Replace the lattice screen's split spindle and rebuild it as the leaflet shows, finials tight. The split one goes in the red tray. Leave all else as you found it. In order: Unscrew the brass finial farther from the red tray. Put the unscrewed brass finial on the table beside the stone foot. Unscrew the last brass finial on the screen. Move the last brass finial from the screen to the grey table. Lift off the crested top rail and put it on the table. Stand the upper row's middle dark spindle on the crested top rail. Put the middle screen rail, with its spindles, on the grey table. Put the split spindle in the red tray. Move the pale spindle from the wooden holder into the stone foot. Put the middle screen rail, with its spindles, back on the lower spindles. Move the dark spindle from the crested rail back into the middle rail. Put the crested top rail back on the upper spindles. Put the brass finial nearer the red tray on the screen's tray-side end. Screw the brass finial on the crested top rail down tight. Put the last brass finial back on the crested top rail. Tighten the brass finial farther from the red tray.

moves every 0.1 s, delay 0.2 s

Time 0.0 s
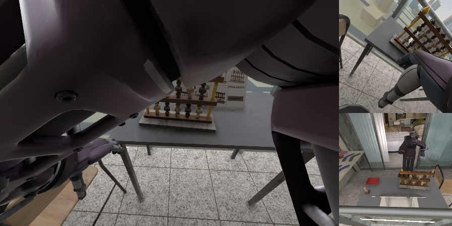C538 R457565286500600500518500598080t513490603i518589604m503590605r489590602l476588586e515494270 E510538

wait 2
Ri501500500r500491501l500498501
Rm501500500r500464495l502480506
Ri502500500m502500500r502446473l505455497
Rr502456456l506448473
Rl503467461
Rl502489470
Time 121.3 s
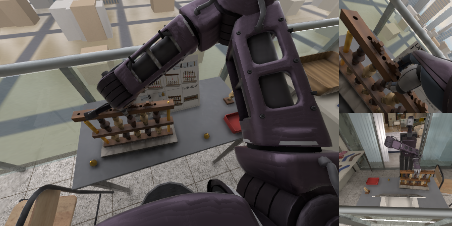C554 R456588318500600501453499588031t513522605i517564606m503569606r489555605l477562592e527515317 E485554

hold
hold
R498500499503500497500
R498500498505500495500
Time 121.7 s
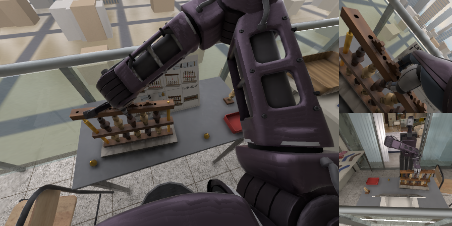C554 R457586318499600501453499588031t513522605i517564606m503569606r489555605l477562592e527515317 E485554

hold
hold
hold
R498499499502500497500
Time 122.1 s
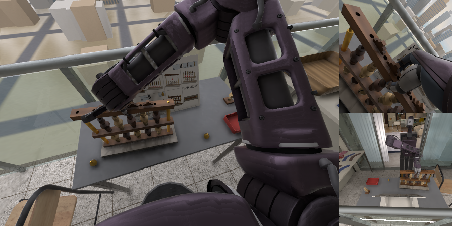C554 R457587318504600506453497588031t513522605i517564606m503569606r489556605l477562592e524514316 E485554

R498500499502499494500
hold
hold
hold
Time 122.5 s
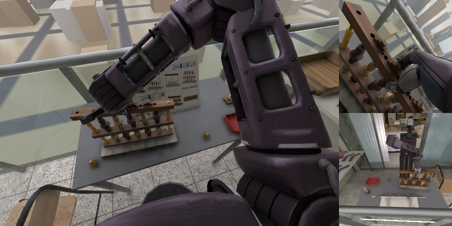C554 R456587318506600507452497588031t513522605i517564606m503569606r489555605l477562592e522513315 E485554

R500496499500500501500
R500493498500500502500
R500492498
R500493499
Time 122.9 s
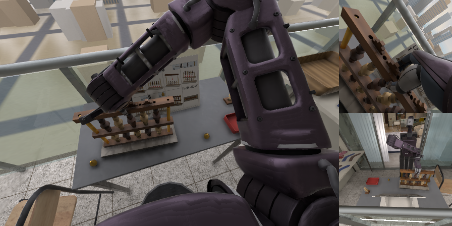C554 R456586318508599507451498587031t513522605i517564606m503569606r489555605l477562592e522513315 E485554

R500495499
hold
hold
hold
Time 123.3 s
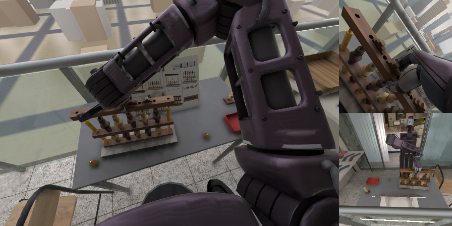C554 R457584318507600507451497587031t514523605i517564606m503569606r489555605l477562592e524512315 E485554

R499497499
R499494499
R500493499
R500493499
hold
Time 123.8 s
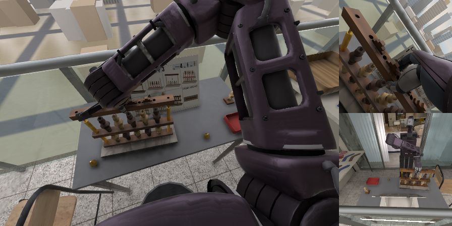C554 R457583318507600507451497587031t514523605i517564606m503569606r489555605l477562592e524511315 E485554

hold
R499499499500499500500
hold
hold
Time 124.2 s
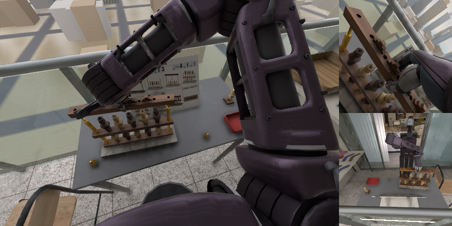C554 R457581318507600507452497587031t514523605i517565607m503569606r489555605l477562592e525510314 E485554

R505493505e510495498
R513487513500498500500e521489495
R525487523500496500500e537492497
R535492530500494500500e549501501
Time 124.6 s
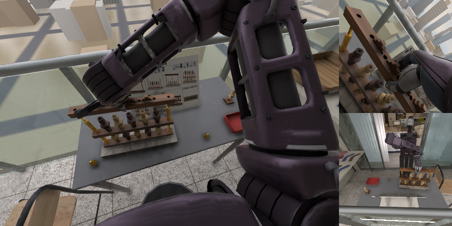C554 R458580319507600507451497587031t514523605i517565607m503569606r489555605l477562592e526510314 E485554

R541503532500493500500e554512503
R543513532500492500500e554519502
R542521530500492500500e550524500
R542524529501492500500e547526497
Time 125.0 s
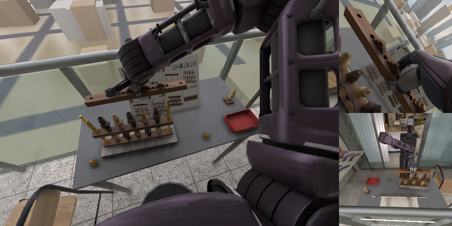C554 R471578331506600507444497583031t514523605i517565607m503569606r489555605l477562592e545510314 E485554

R541526527501492500500
R542527527500492500500e542531493
R541527526500492500500e540535491
R541527526501492500500e536536489
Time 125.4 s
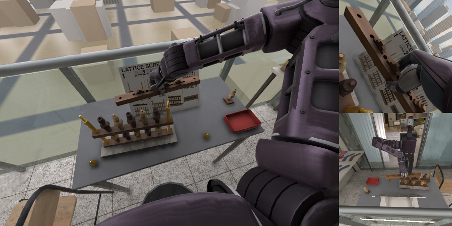C554 R486586342505600508435497576031t514523605i517565607m503569606r489555605l477562592e565521313 E485554

R541528526501492499500e528530489
R541529525500492499500e523527489
R540532522500492499500e519526490
R540534519501493500500e515523491
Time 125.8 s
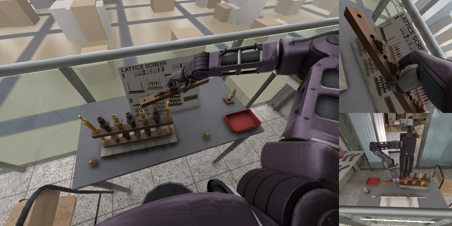C554 R506600355504600509426497567031t514523605i517565607m503569606r489555605l477562592e579534309 E485554

R539536515501494500500e510517493
R537539510501495500500
R533543503501496499500
R530546497
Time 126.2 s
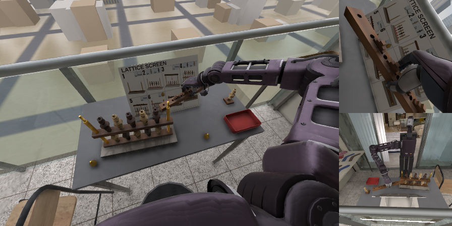C554 R523614364503600509419497559031t514523605i517565607m503569606r489555605l477562592e585544305 E485554

R529548493
R526547491500499500500
R519539491
R513532493
